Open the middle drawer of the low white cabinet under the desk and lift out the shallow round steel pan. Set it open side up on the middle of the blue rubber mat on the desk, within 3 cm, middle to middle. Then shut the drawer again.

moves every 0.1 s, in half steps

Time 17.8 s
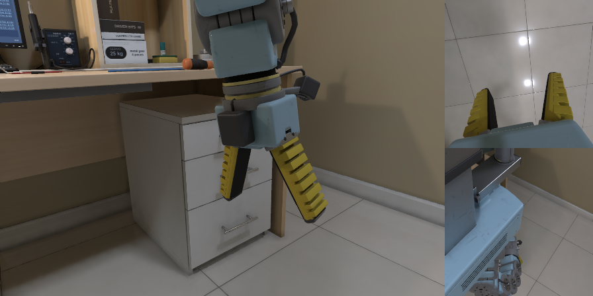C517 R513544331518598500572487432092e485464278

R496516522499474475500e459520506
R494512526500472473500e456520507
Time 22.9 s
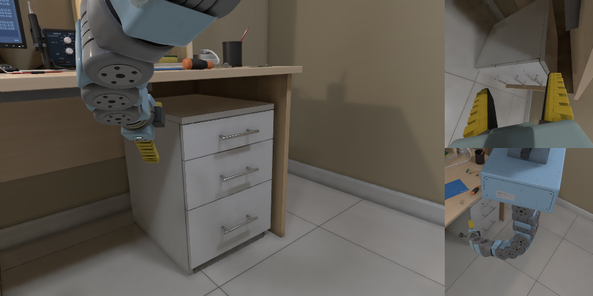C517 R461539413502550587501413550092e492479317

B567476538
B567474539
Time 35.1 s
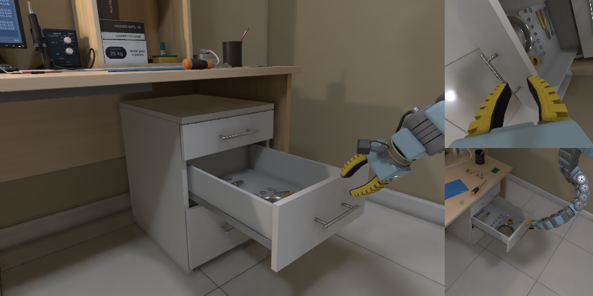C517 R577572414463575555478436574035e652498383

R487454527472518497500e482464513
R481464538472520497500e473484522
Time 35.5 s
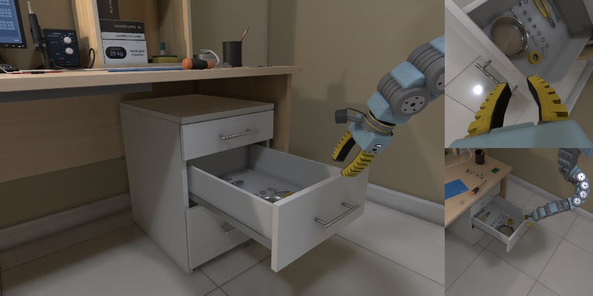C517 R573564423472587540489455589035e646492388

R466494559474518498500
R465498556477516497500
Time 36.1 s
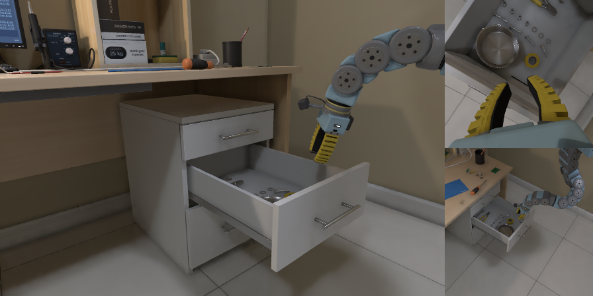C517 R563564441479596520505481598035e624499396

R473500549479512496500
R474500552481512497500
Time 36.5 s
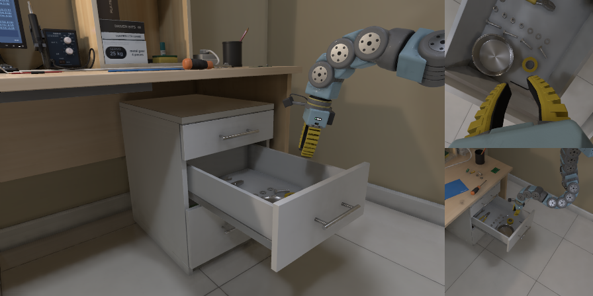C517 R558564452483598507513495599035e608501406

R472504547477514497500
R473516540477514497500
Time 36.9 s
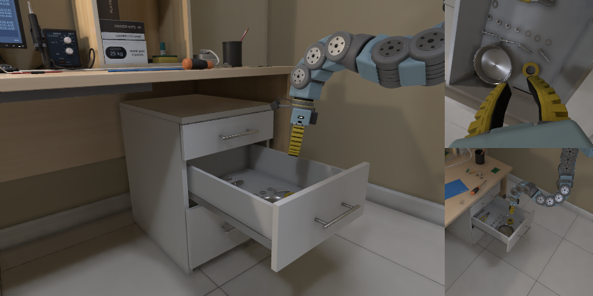C517 R551568461484598491525513596035e594503420

R479568498470516496500
R479582479472516497500
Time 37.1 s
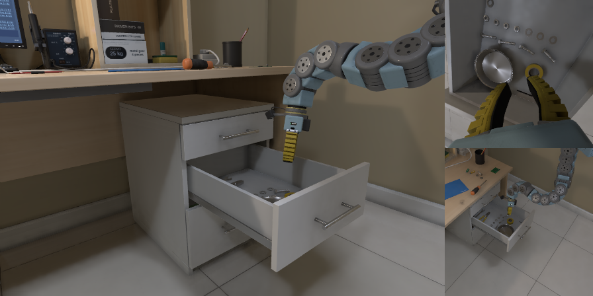C517 R549576461485597481531523592035e589506426

R482586469474516498500
R484574470479514501500
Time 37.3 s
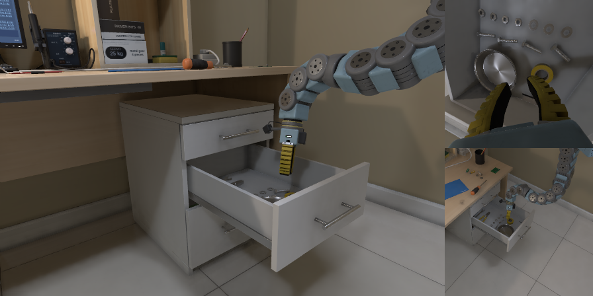C517 R547586458486595472537532587035e587509431

R490552475486510502500
R496530482493506501500
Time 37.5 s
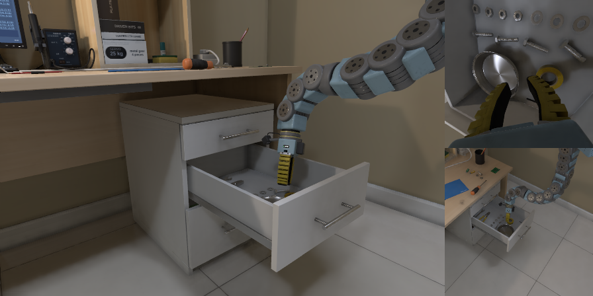C517 R545592455484593467540537584035e586511434

R498512490
hold
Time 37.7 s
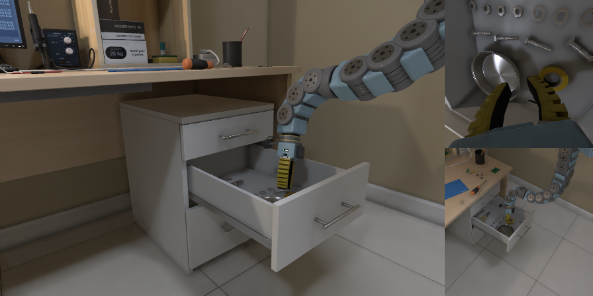C517 R545594454484593466541538583035e586512434

hold
hold
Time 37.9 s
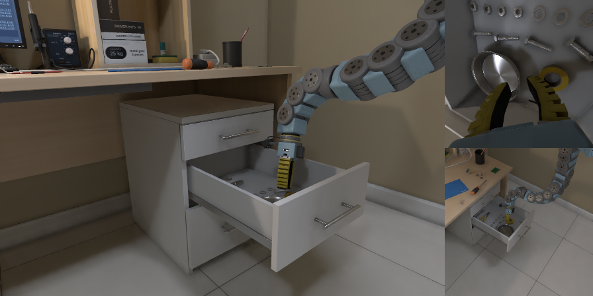C517 R545594454484593466541538583035e587512434

hold
R498514495
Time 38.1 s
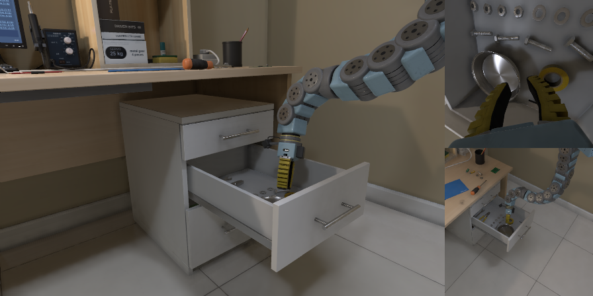C517 R545594454484593466541538583035e587512433

R496528491
R493538487
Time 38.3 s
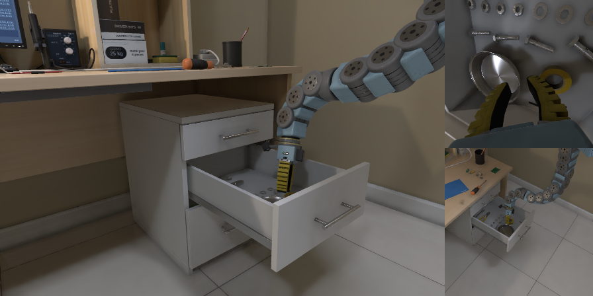C517 R545597453484593466541538583035e587513434

R492542485
R496538487502502501500
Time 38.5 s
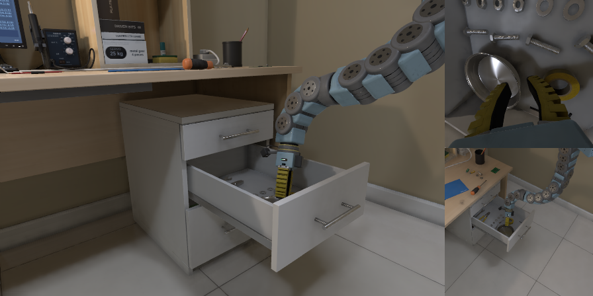C517 R543602451484593466541538583035e586515435

R496530489
R497514496
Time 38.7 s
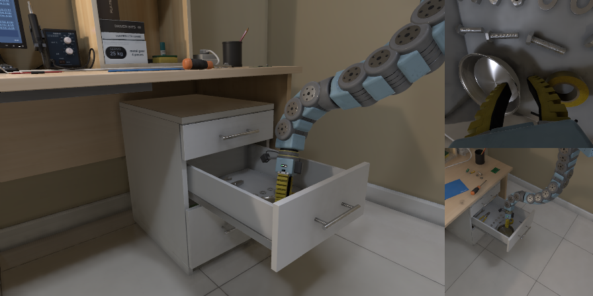C517 R543605450484593466541538583035e587516435

hold
hold
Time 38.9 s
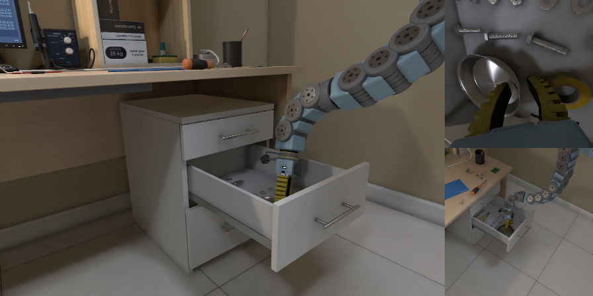C517 R543606450483593466542537583035e587516435

R501500498499500502465
hold
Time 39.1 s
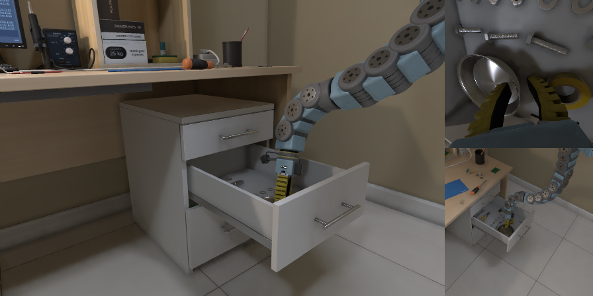C517 R543606450483593466541538583032e587516435

hold
hold
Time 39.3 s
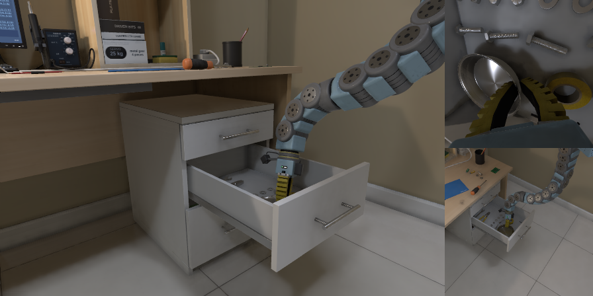C517 R543605450483592466541538583003e587516435

hold
hold
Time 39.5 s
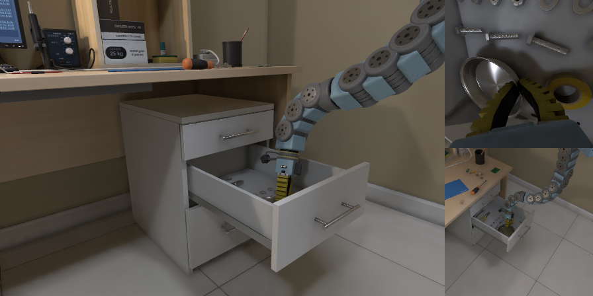C517 R543605450483592466541538583001e587516435

hold
hold
R502496501497500501500
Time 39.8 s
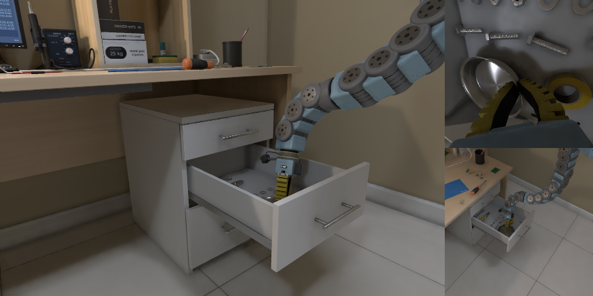C517 R543605450483592466541538583001e587516435

R502486501492500503500
R505468503485502508500
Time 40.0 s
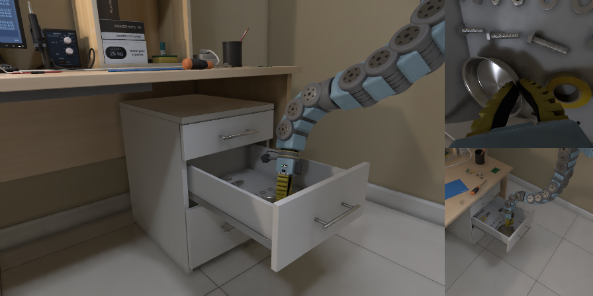C517 R543604450482591464541541582001e587516436

R507448504479506512500
R511432501479514512500
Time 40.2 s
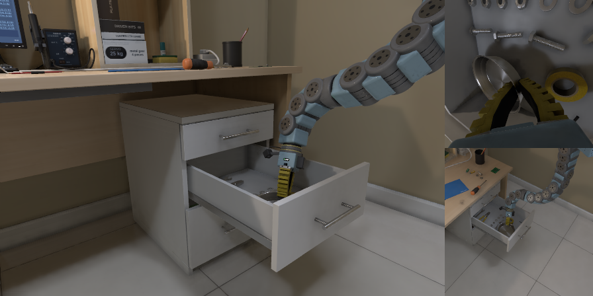C517 R544599451477588458541548578002e589515437

R511422492481520511500
R511418487485526508500
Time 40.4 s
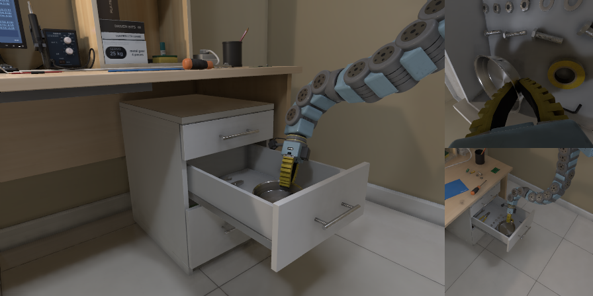C517 R546590450470584455545554571002e590512433

R511418487487528507500
R512424490488528505500
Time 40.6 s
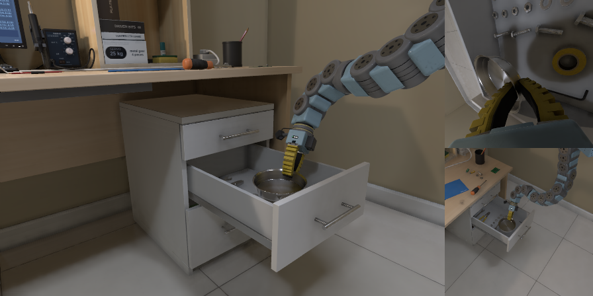C517 R547580449462582457551557564002e592508428

R510430489488526505500
R508448493491518504500e497468479
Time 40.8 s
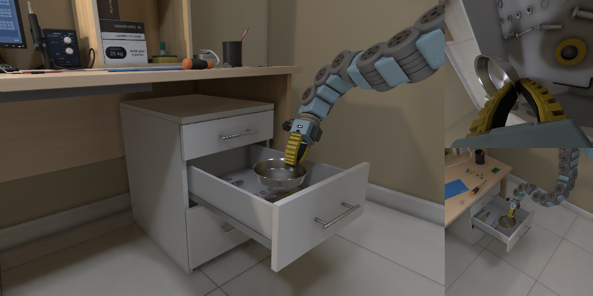C517 R549572448456580458556560557002e592504424

R504468497495510502500
R501482498495506502500
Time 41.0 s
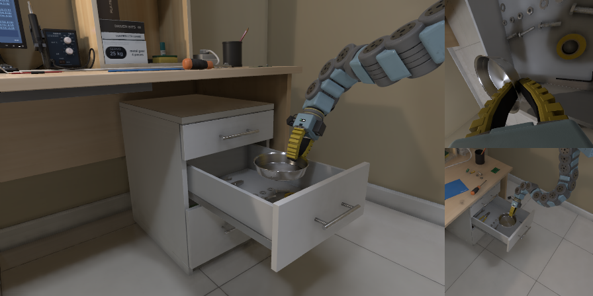C517 R549569448454579459558561553002e592501422

R499492497
hold
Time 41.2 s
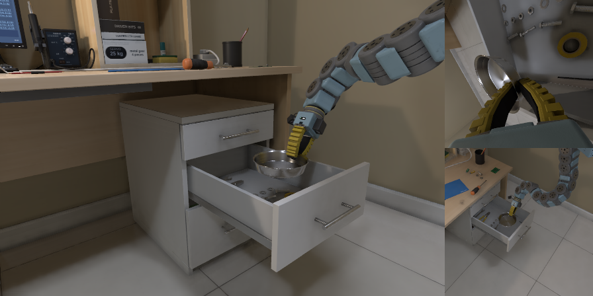C517 R549568448453578459559562552002e592501422

hold
hold
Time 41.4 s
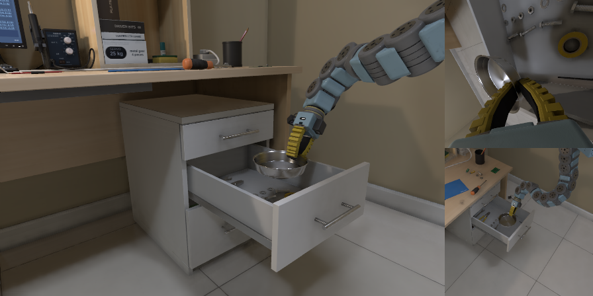C517 R549568448453578459559562552002e592501422

hold
R490486493499502502500
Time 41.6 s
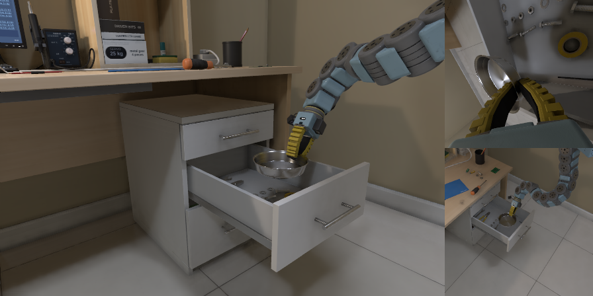C517 R549568448453578458559562552002e592501422

R478472487499504502500
R462454479499508502500
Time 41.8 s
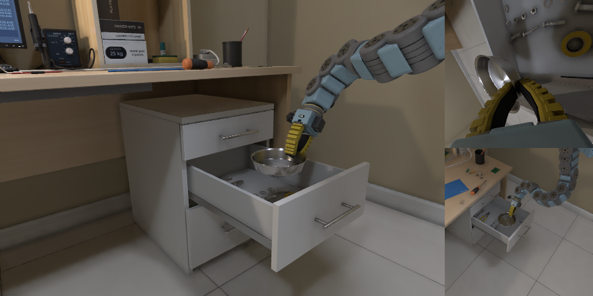C517 R547565447453578459559562551002e591499420

R449440472499512502500
R445434468499512502500
